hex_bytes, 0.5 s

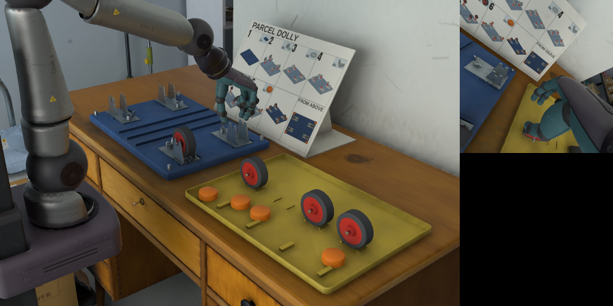R 12 506 1222, -1 100 0, 82 1 58, 40, tips 15 19 125, 24 74 126, 6 74 125, -10 40 66, -21 39 59. Base. Camera 661, 0 44 90, 100 0 0

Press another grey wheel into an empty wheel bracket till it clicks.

2A19FD80D8027FF7B6958800800800800800800800800800800800800800800800800800800
